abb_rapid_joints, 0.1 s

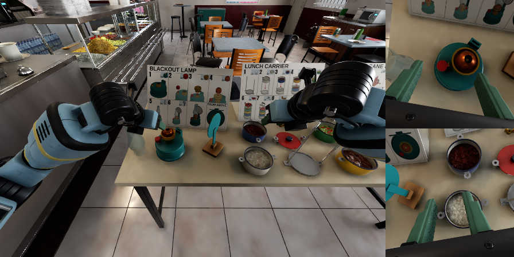R joints 88 51 -50 126 -123 100 58, 511 -248 1075, 57 0 -82, 1 -100 1, 37. L joints 81 34 -51 117 -136 97 49, 548 144 1026, 58 -12 -81, -21 -98 -1, 73. Torso joints 449. Base. Head 0 43. Camera 171 -1 1368, 73 0 -69, 0 -100 0
T_ROB_R: MoveAbsJ [88.0,51.0,-50.0,125.6,-123.1,100.1,58.3], vmax, fine, tool0;
T_ROB_R: g_MoveTo 36.6;
T_ROB_L: MoveAbsJ [81.1,33.6,-51.2,116.7,-135.9,96.9,48.6], vmax, fine, tool0;
T_ROB_L: g_MoveTo 73.4;
Set_torso [449.0];
Set_base [0.0,0.0,0.0];
Set_head [-0.1,43.5];

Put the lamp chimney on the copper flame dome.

T_ROB_L: MoveAbsJ [80.5,39.5,-46.9,119.9,-132.8,99.5,50.9], vmax, fine, tool0;
T_ROB_L: g_MoveTo 74.3;
Set_base [-0.1,0.1,0.0];
